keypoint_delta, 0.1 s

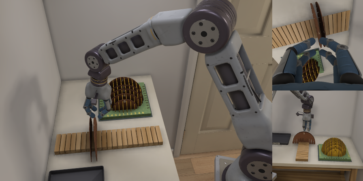R -149 704 718, -13 99 0, -99 -13 6, 9, tips 18 -13 146, 18 12 147, -18 12 146, -18 -12 146. Base. Camera 854, 0 64 77, 100 0 0

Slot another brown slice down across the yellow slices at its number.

R492511481493500501502501494t500500500i500500500m500500500r500500500 B500500500
